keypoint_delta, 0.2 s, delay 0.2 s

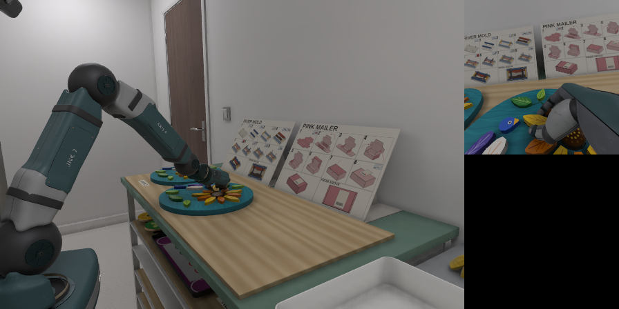R -67 315 1083, -16 68 72, 98 3 20, 12, tips 15 27 124, 15 63 126, 6 44 66. Base. Camera 362, 0 17 98, 100 3 0

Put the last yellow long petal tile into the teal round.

R500486500494500498505500501t500497500i500506500m500500502 B500500500
